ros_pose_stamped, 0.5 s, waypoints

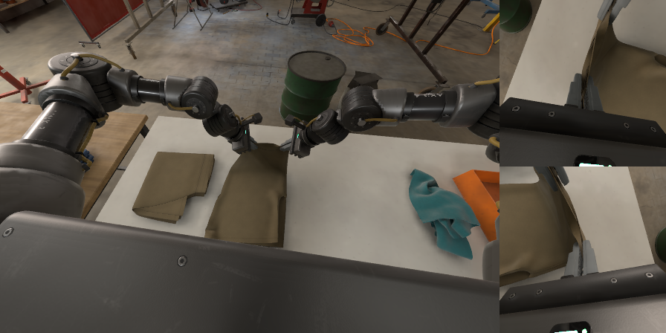R 539 -65 154, 28 47 -84, 96 -9 27, 4. L 533 50 154, 33 -44 -84, -94 -20 -27, 7. Base. Head 8 58. Camera 125 10 657, 52 7 -85, 14 -99 0
right_pose: {position: {x: 0.5395, y: -0.0654, z: 0.1538}, orientation: {x: -0.684, y: -0.672, z: -0.274, w: 0.072}}
right_gripper: {position: 0.0038}
left_pose: {position: {x: 0.5328, y: 0.0499, z: 0.1542}, orientation: {x: 0.723, y: -0.629, z: 0.280, w: 0.060}}
left_gripper: {position: 0.0066}
base: {forward: 0.0000, left: 0.0000, turn_left: 0.000}
head: {pan: 0.138, tilt: 1.010}

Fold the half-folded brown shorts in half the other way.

right_pose: {position: {x: 0.5362, y: -0.0664, z: 0.1555}, orientation: {x: -0.685, y: -0.672, z: -0.274, w: 0.069}}
right_gripper: {position: 0.0021}
left_pose: {position: {x: 0.5295, y: 0.0509, z: 0.1562}, orientation: {x: 0.723, y: -0.629, z: 0.280, w: 0.056}}
left_gripper: {position: 0.0049}
base: {forward: -0.1258, left: 0.0001, turn_left: -0.002}
